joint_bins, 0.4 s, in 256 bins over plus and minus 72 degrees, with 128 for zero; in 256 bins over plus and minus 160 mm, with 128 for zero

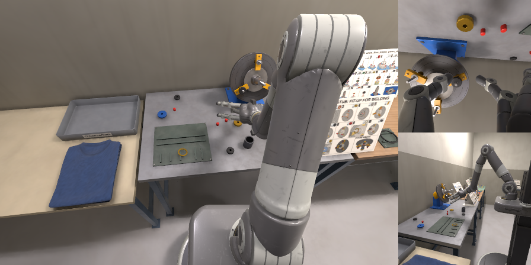R joints 6 30 -9 134 137 54 88, 662 -65 1031, 86 10 -50, -13 99 -2, 51, tips 0 -39 176, 30 124 157, 0 36 178, -30 125 157. Torso joints 834. Base. Head 0 54. Camera 13 156 1693, 59 0 -81, 0 -100 0

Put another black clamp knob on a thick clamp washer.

114 125 116 132 126 117 82 86 128 128 128 128 128 128 128 128 128 128 128 128 128 128 128 128 128 128
